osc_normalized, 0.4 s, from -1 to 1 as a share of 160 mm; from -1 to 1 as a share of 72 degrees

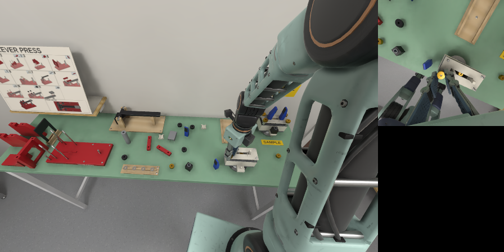R 368 86 121, 0 0 -100, 81 -58 0, 20. Base. Camera -7 157 712, 61 18 -77, 29 -96 0

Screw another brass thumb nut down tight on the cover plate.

[0.000, 0.000, 0.000, 0.000, 0.000, 0.000, 0.50, 0.000, 0.000, 0.000]
